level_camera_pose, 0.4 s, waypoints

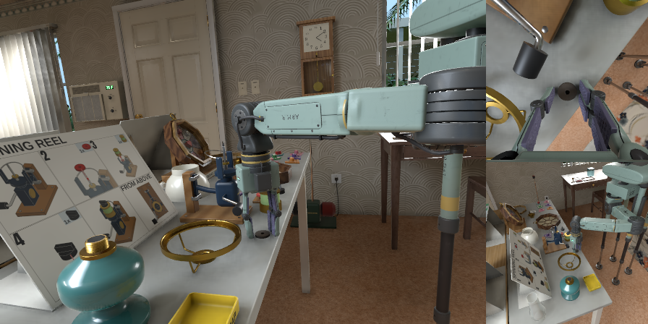R 18 286 651, 0 100 0, 97 0 26, 43. Camera 306, -2 20 98, 100 8 0
R505572413500600500597500526043

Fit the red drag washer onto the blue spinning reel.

R505533419
